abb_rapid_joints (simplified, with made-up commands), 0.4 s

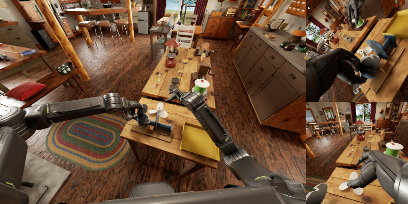R joints 22 29 -23 117 20 -68 80, 569 -137 275, 34 62 -71, 88 -48 0, 35, tips 13 7 104, 13 72 105, 5 37 62, -8 33 55, -18 33 50. L joints 78 44 -95 115 52 -51 41, 487 57 230, 1 -1 -100, -74 67 -1, 36, tips 13 -11 105, 20 -65 106, 4 -53 102, -8 -33 55, -18 -33 50. Torso joints 846. Base. Camera 136 -8 716, 67 -5 -74, -8 -100 0
T_ROB_R: MoveAbsJ [21.6,29.3,-22.8,116.8,20.5,-68.3,80.0], v10, fine, tool0;
T_ROB_R: g_MoveTo 35.4;
T_ROB_R: Set_thumb [12.9,6.5,104.5];
T_ROB_R: Set_index [12.9,72.3,105.3];
T_ROB_R: Set_middle [5.1,36.7,62.4];
T_ROB_R: Set_ring [-8.5,33.4,55.1];
T_ROB_R: Set_little [-17.9,33.0,50.1];
T_ROB_L: MoveAbsJ [77.8,43.7,-94.7,115.5,52.3,-50.9,41.2], v10, fine, tool0;
T_ROB_L: g_MoveTo 35.7;
T_ROB_L: Set_thumb [12.9,-10.8,104.6];
T_ROB_L: Set_index [20.1,-65.0,105.6];
T_ROB_L: Set_middle [4.2,-53.2,102.3];
T_ROB_L: Set_ring [-8.0,-33.4,55.3];
T_ROB_L: Set_little [-17.9,-33.0,49.9];
Set_torso [846.4];
Set_base [0.0,0.0,0.0];

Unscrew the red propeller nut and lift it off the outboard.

T_ROB_R: MoveAbsJ [21.7,28.9,-23.2,117.4,19.8,-69.0,80.3], v30, fine, tool0;
T_ROB_R: g_MoveTo 35.2;
T_ROB_R: Set_thumb [12.9,6.3,104.5];
T_ROB_R: Set_index [13.0,72.5,105.3];
T_ROB_R: Set_middle [5.8,36.7,62.5];
T_ROB_R: Set_ring [-8.5,33.4,54.9];
T_ROB_R: Set_little [-17.6,32.8,49.5];
T_ROB_L: MoveAbsJ [78.7,41.3,-94.3,108.0,58.1,-48.5,34.2], v100, fine, tool0;
T_ROB_L: g_MoveTo 48.0;
T_ROB_L: Set_thumb [12.8,-10.7,104.6];
T_ROB_L: Set_index [20.2,-67.3,105.0];
T_ROB_L: Set_middle [6.2,-73.5,105.4];
T_ROB_L: Set_ring [-8.0,-33.5,54.8];
T_ROB_L: Set_little [-17.4,-33.1,49.9];
Set_base [0.1,-0.9,-0.1];
